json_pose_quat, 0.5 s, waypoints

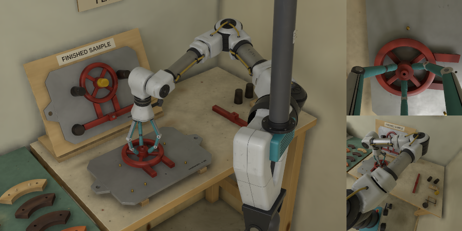R 520 -105 62, 5 2 -100, -69 73 -2, 38, tips 0 -25 198, 22 13 199, -22 13 199. Base. Camera -320 1039 1141, 44 -71 -55, -86 -51 -2
{"arm": {"position": [0.520, -0.105, 0.062], "rotation": [0.028, -0.370, 0.928, -0.001], "gripper": 0.038, "thumb": [0.000, -0.025, 0.198], "index": [0.022, 0.013, 0.199], "middle": [-0.022, 0.013, 0.199]}, "base": [0.000, 0.000, 0.000]}

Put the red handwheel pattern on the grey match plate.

{"arm": {"position": [0.520, -0.105, 0.058], "rotation": [0.027, -0.371, 0.928, -0.003], "gripper": 0.039, "thumb": [0.000, -0.026, 0.198], "index": [0.024, 0.014, 0.199], "middle": [-0.024, 0.014, 0.199]}, "base": [0.000, -0.001, 0.000]}
